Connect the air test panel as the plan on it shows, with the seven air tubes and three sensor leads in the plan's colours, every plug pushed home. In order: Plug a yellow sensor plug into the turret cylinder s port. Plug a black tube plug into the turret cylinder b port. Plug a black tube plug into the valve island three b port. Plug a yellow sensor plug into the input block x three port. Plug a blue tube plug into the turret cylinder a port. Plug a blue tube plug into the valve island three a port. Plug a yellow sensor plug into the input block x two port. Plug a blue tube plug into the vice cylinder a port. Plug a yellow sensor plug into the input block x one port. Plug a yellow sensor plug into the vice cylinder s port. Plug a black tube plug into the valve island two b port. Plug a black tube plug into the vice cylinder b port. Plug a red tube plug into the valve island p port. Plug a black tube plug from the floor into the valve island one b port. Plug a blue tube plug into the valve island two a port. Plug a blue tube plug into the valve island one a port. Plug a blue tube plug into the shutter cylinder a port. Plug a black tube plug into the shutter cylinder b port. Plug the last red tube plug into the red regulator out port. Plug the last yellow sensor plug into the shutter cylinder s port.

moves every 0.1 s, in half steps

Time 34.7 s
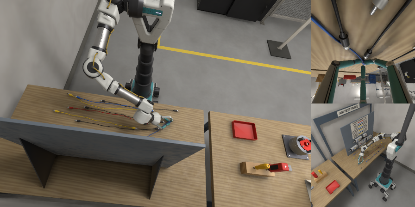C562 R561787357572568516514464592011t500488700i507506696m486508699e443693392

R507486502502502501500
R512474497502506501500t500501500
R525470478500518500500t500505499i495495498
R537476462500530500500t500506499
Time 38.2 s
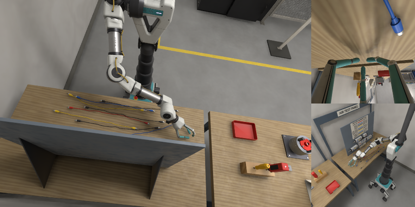C562 R595781333568568473563464568025t500481699i517510699m484510699e469701393

R452458545500460500500
R447462546502456499500e466364445
R446468544501458502500e468390461
R447470546501458502500e460440482
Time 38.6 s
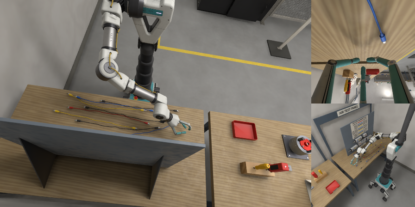C562 R587775340573568490545464582025t500481699i517510699m484510699e461682385

R449474554501458502500e448492500
R449480556502458499500e447524511
R451500554502462499500e453538518
R459514545502470499500e466540518
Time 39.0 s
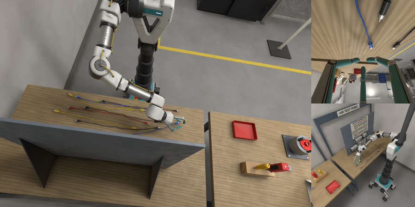C562 R577772350573568507525464590025t500481699i517510699m484510699e452682385

R472524533501482502500e480536516
R485522521e491526511
R494516510e498516507
Re501506502
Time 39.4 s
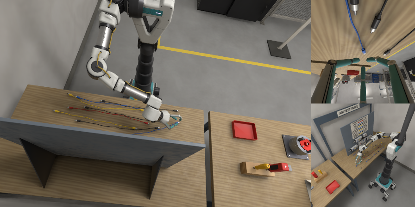C562 R573775355572568513518464591025t500481699i517510699m484510699e449687388

hold
hold
hold
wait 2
R505512503500496500500
